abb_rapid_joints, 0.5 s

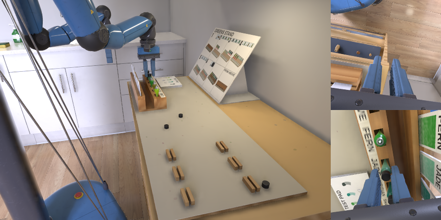R joints -28 18 81 0 -99 -40, 493 8 101, 0 0 -100, -93 38 0, 22. L joints 9 -3 114 1 -111 -30, 404 265 134, 0 -1 -100, 37 93 -1, 19. Torso joints 778. Base. Camera -3 -861 387, 50 75 -43, 83 -56 -3
T_ROB_R: MoveAbsJ [-28.4,18.5,80.8,0.2,-99.2,-39.5], vmax, fine, tool0;
T_ROB_R: g_MoveTo 21.8;
T_ROB_L: MoveAbsJ [9.1,-2.9,113.9,0.8,-111.1,-30.3], vmax, fine, tool0;
T_ROB_L: g_MoveTo 18.8;
Set_torso [778.1];
Set_base [0.0,0.0,0.0];

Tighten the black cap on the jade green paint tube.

T_ROB_R: MoveAbsJ [-28.4,18.3,81.0,0.2,-99.1,-103.2], vmax, fine, tool0;
Set_base [-0.1,0.0,0.0];
